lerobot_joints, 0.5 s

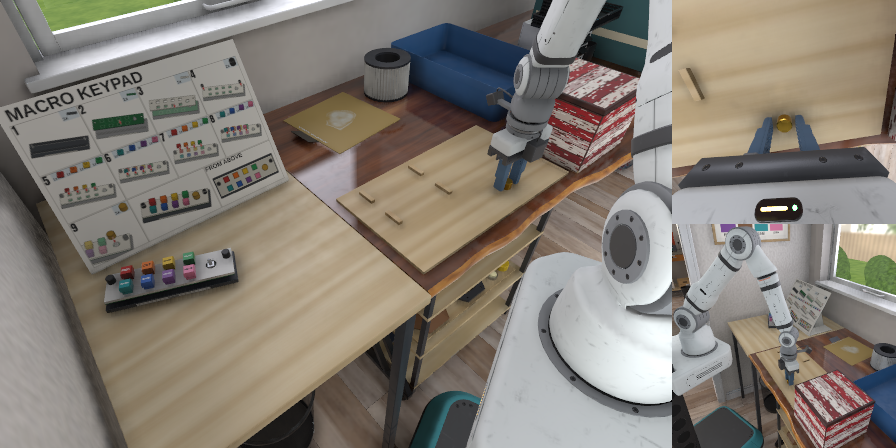R joints 65 38 123 1 18 -35, 247 -391 25, 1 -1 -100, -50 -87 0, 32. Torso joints 483. Base. Camera 202 366 577, 37 -61 -70, -87 -49 -4
{"j1.pos": 64.5, "j2.pos": 37.8, "j3.pos": 123.3, "j4.pos": 0.7, "j5.pos": 18.2, "j6.pos": -35.3, "grip.pos": 29, "t1.pos": 482.9, "forward.pos": 0.0, "left.pos": 0.0, "turn_left.pos": 0.0}

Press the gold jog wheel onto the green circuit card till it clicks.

{"j1.pos": 64.5, "j2.pos": 37.7, "j3.pos": 123.3, "j4.pos": 0.7, "j5.pos": 18.4, "j6.pos": -35.3, "grip.pos": 0, "t1.pos": 482.8, "forward.pos": 0.1, "left.pos": -0.1, "turn_left.pos": 0.0}
